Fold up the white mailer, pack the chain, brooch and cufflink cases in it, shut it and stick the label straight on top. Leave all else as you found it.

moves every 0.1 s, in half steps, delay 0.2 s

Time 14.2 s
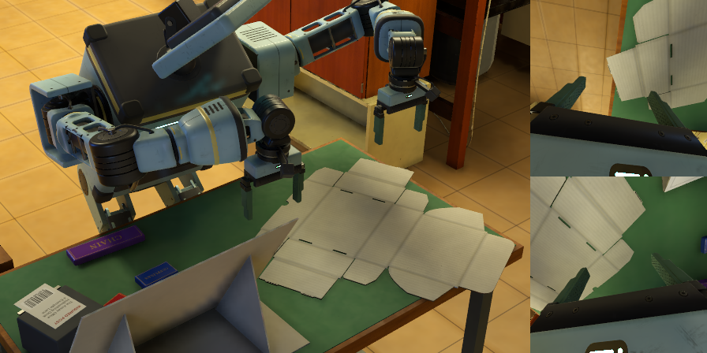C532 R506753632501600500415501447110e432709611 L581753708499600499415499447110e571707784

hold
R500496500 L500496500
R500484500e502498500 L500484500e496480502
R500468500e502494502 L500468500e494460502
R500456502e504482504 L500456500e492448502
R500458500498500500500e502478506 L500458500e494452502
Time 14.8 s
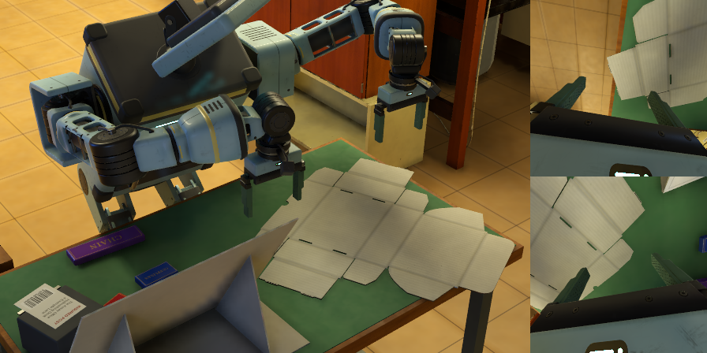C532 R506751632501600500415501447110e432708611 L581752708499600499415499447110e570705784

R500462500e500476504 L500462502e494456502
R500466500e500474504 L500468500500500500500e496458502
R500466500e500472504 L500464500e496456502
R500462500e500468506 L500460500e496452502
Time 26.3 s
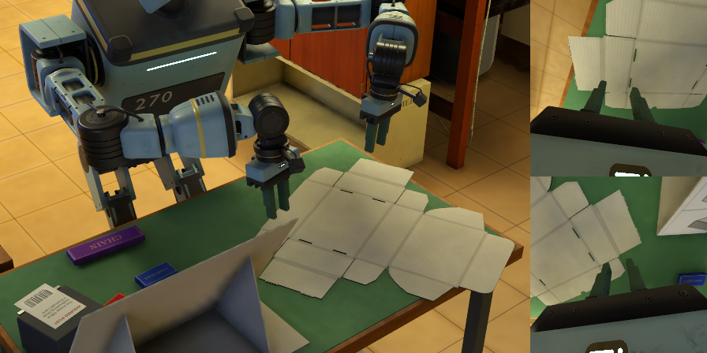C532 R509746619510599494433502426028e427698612 L567752693492600494442491419043e577699772

L512502510504498494500
hold
L502500498
hold
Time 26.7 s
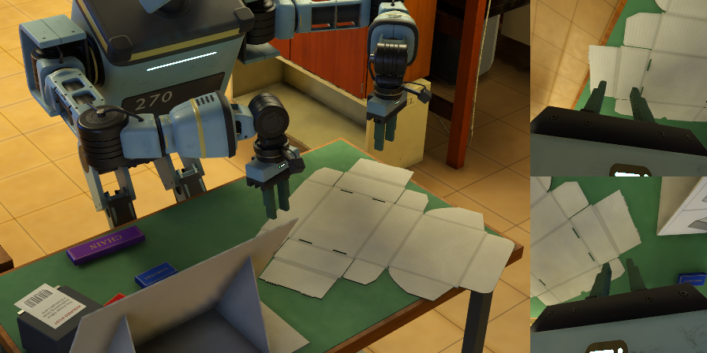C532 R509746619510599494433502426028e427698612 L572753697500600500444500417043e576699774

hold
R516528508498494498472 L494522490498500500460
R533558519498488496500 L489548478498500500460e505504476
R547584525496482496500 L485572470500500500460
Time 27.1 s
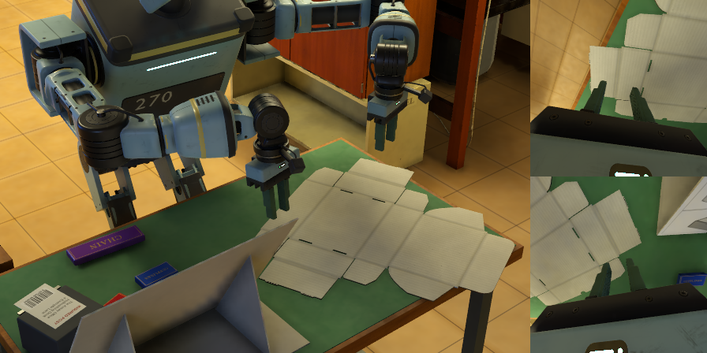C532 R509746619510599494433502426028e427698612 L572753697500600500444500417043e577699773

R549592525494482494500 L487580466
R537594521496486496500 L489580480
R522586513498492496500 L494566492
R508568506 L498550498
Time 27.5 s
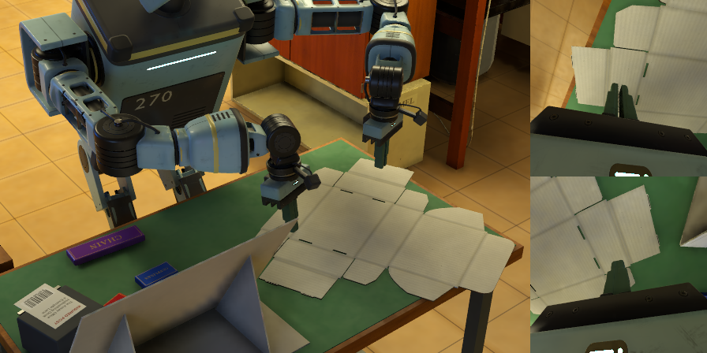C532 R517762623514599493442502419000e433706616 L569766691500600500444500417000e578701767

R502546502 L500534500
R500522500 L500516500
L500504500
hold
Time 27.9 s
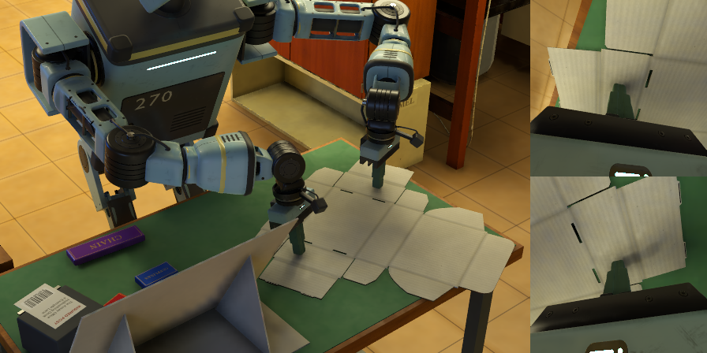C532 R520777625515598492445502417000e435714619 L569778690500600500445500417000e578705764

hold
R500508500 L500504500
R498510504 L500508500
R486510514500506500500 L502508502500512500500
R473510527502512502500 L504508502500526500500
R465510535502516502500 L502508498500532500500
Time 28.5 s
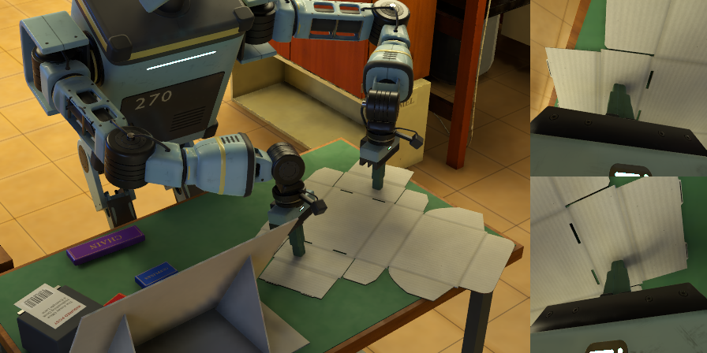C532 R520777625516598492445502417000e435714619 L569778690500600500445500417000e578705764

R463510537502518502500 L498508494502530500500
R461508535502518502500 L492508488502526500500
R461508533502516502500 L486508484500522500500
R459508533502516502500 L483508480498518500500
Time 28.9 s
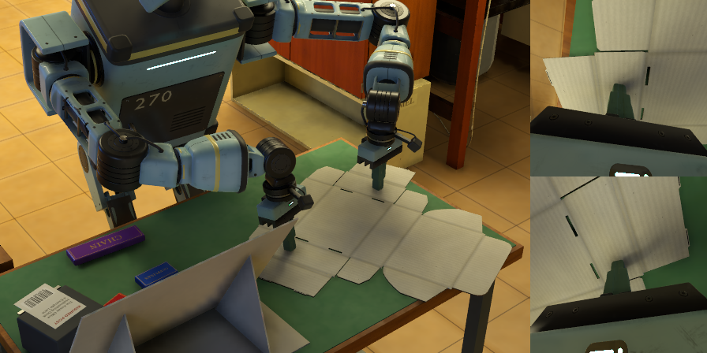C532 R515777629516598490437502422000e432714616 L569778690500600499431500428000e578706764

R457508531502518502500 L481508479498516502500e503496480
R457508529502518502500 L481508479500514502500e503498476
R457508525502516502500 L481508479500510500500
R455508521502516502500 L481508479498508500500
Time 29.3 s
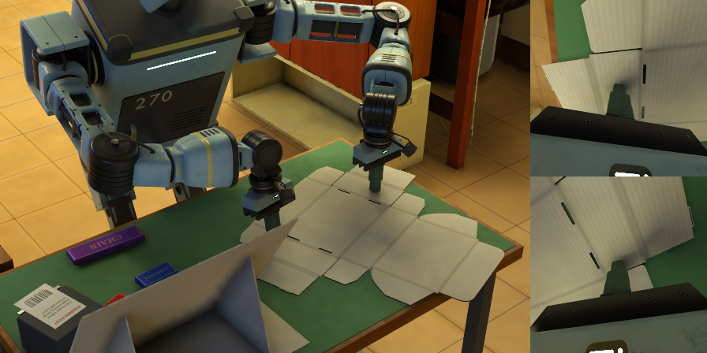C532 R508778636514598488428502430000e427715614 L567778687501600500421501439000e578705760

R451508519502516502500 L480508481498508502500
R448506515502516502500 L480508483500508502500
R448508509502514502500 L480508483500506500500
R448508501502514504500 L480508481500506500500
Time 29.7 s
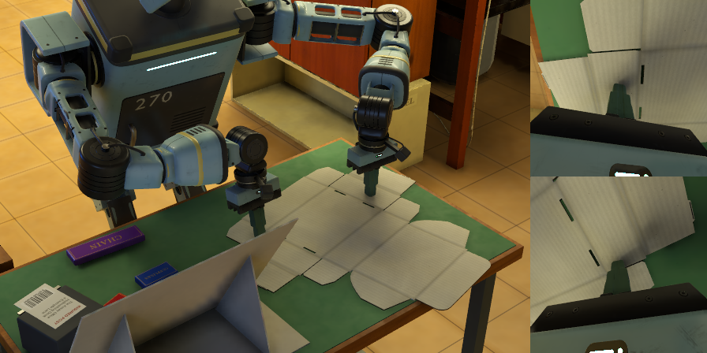C532 R498778641513598486420503441000e423716612 L563778683500600500416500445000e579706756

R452508497502512504500 L482508484
R466506497
L494508496
L498508498
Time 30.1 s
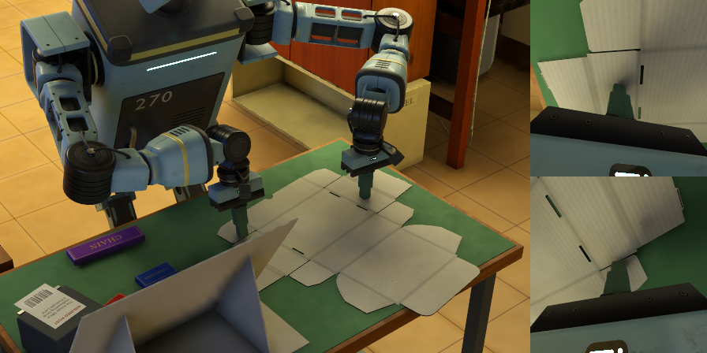C532 R489778642512598486414503448000e416717609 L560778679500600500414500449000e579706752

hold
hold
R492510506510504502500 L498506498500502500500
R488514514520506505500 L498506498500504500500
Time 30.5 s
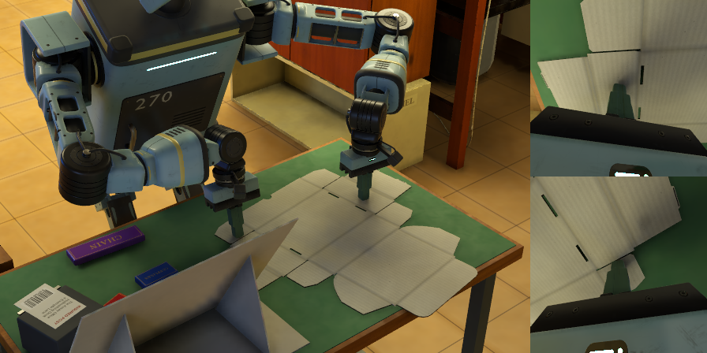C532 R487778642511598486414503449000e415717609 L559778679500600500414500449000e579707751

R481516526522508513500 L498504498500508500500
R479516533517510520500 L498504498498512502500
R479516535512512518500 L498506498498514502500
R479514535506512510500 L498506498500514500500
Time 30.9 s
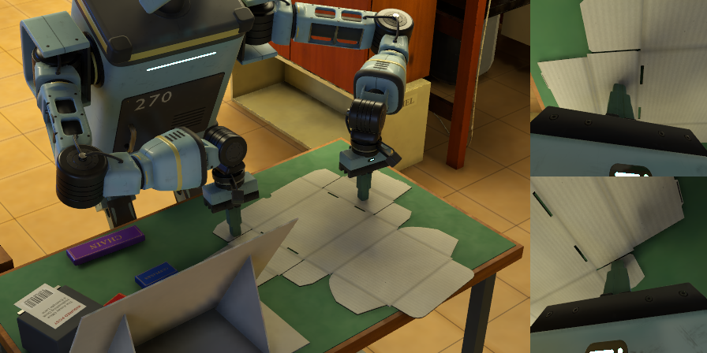C532 R485778644506600497411504454000e413718609 L559778679500600500412500453000e579707751

R479514533504510504500 L496506498500512500500
R481514531502510502500 L496506498500512500500
R481514531502510500500 L496506498500510500500
R481514531502510502500 L496506496500510500500
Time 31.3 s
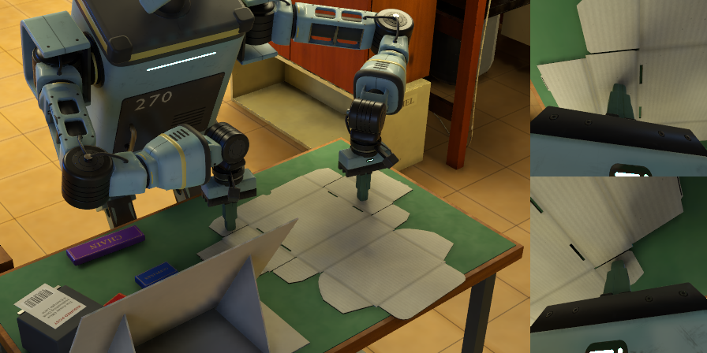C532 R482778650501600499408501461000e416720610 L558778678500600499408500461000e579707751

R485514522
R492514514
hold
L500504500
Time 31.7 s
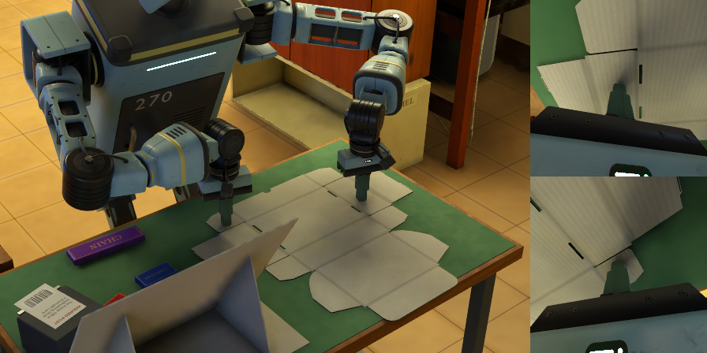C532 R480778654501600499406500467000e416721610 L558778678500600500406500467000e579707750

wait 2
R494494508 L500482498
R494472504 L498458492500498500500
R497450480500496500500 L493444466500494500500
R495444458502490500500 L486446436500488500500
R494444438502486500500 L482448413500484500500e490478418
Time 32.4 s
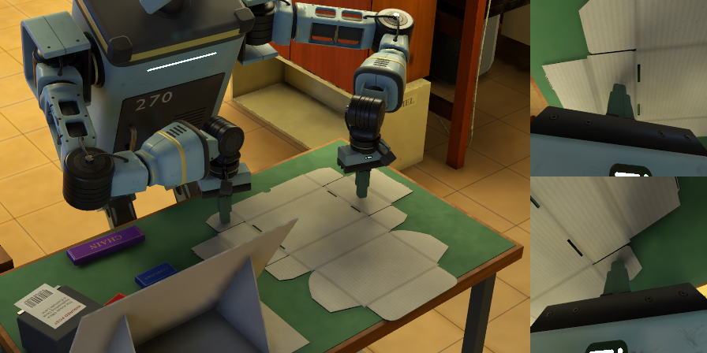C532 R479776655500600500406500467000e416720610 L558774677500600500406500466000e579705750

R490446428500484500500 L481450407500484498500
R490444426500482500500 L481452405500484498500
R492448428500482500500 L481456407500484500500
R492456438500484500500 L484460418500486500500
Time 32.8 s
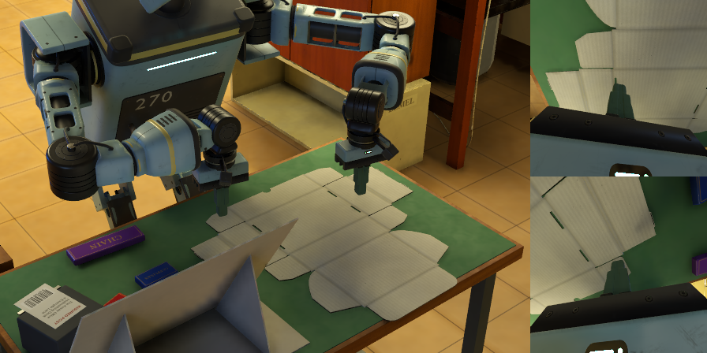C532 R478764643500600500409500458000e409711606 L554762660500600500410500457000e577701734

R493466452500488500500 L488468436500488500500
R497480474 L493480464
hold
R500500500
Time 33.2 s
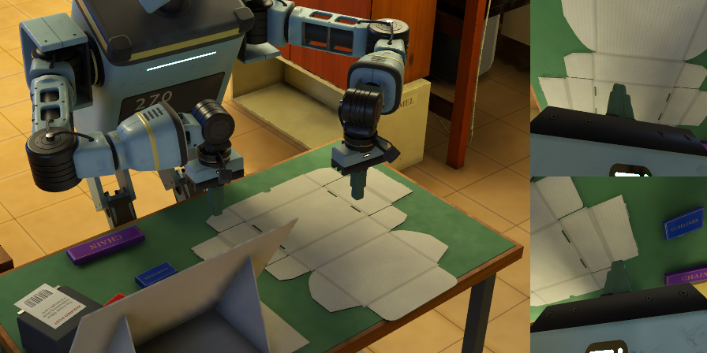C532 R476754629501600501415501447000e403705604 L551754643500600500415500448000e571698717

R500502500
hold
hold
R500502500
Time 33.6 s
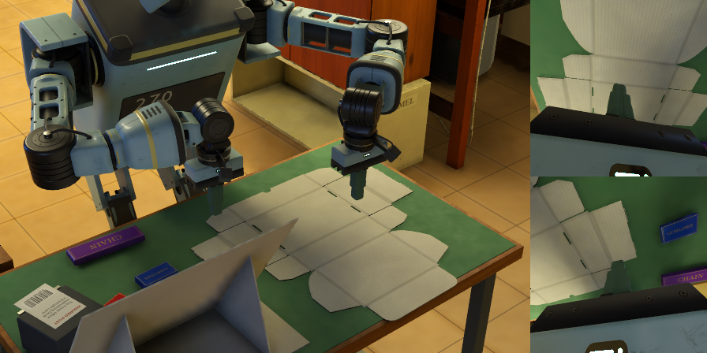C532 R476753628501600501415501447000e402705604 L551753642500600500415500447000e571698716

hold
R500502500
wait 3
B498502501
B494508506
B488516512
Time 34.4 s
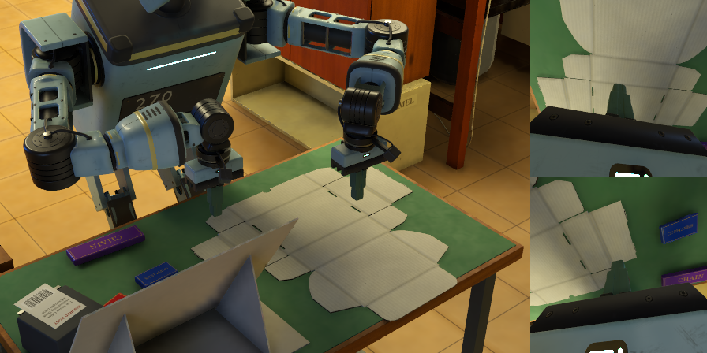C532 R476753628501600501415501447000e402705604 L551753642500600500415500447000e571698716

L502500504 B482523517
B477528521
B475530523
B475530523
